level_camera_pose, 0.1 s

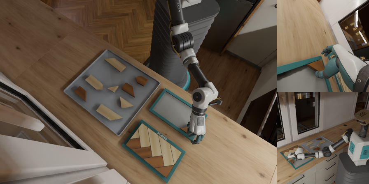R 268 819 132, -21 96 -17, 13 -15 -98, 69, tips 15 5 124, 24 89 126, 6 89 126, -10 39 64, -21 38 57. Base. Camera 851, -1 91 41, 100 1 0
R567705283479596483513485402069t500500500i500500500m500500500r500500500l500500500 B500500500

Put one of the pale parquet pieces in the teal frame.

Rr500500502l500500501
